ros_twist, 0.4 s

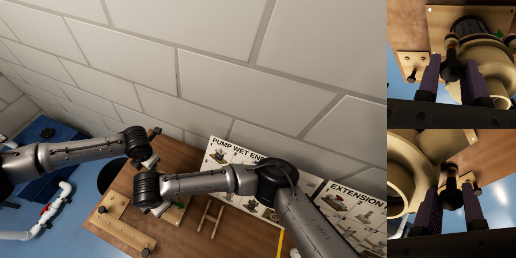R 348 114 241, -1 1 -100, -74 -68 0, 28. L 487 163 240, 0 0 -100, -58 -82 0, 29. Base. Camera 230 -1 876, 54 -1 -84, -2 -100 0

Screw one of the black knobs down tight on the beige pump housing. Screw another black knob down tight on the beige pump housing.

right_twist: {linear: {x: -0.002, y: -0.002, z: 0.000}, angular: {x: 0.00, y: 0.00, z: 0.85}}
right_gripper: {position: 0.043}
left_twist: {linear: {x: 0.001, y: 0.002, z: -0.001}, angular: {x: 0.00, y: 0.00, z: 0.86}}
left_gripper: {position: 0.044}
cmd_vel: {linear: {x: 0.000, y: 0.000}, angular: {z: 0.000}}
